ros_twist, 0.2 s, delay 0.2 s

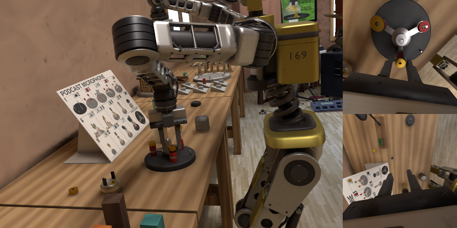R 441 -322 1146, 1 -5 -100, -99 -17 0, 37. L 309 159 889, 0 0 -100, -94 -34 0, 35. Base. Camera 29 1023 1256, 28 -92 -28, -96 -26 -13

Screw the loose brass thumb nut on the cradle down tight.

right_twist: {linear: {x: 0.000, y: 0.000, z: 0.000}, angular: {x: 0.00, y: 0.00, z: 0.00}}
right_gripper: {position: 0.037}
left_twist: {linear: {x: -0.001, y: 0.000, z: -0.002}, angular: {x: 0.00, y: 0.00, z: 1.96}}
left_gripper: {position: 0.035}
cmd_vel: {linear: {x: 0.000, y: 0.000}, angular: {z: 0.00}}
